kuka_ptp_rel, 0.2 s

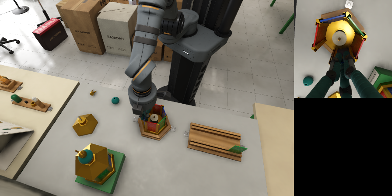R joints -10 -16 33 107 -11 45 13, 537 196 102, 0 1 -100, -2 100 1, 7. Torso joints 777. Base. Camera 737 443 718, -37 -42 -83, -73 69 -2

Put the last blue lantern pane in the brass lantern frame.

GRIP(18.0)
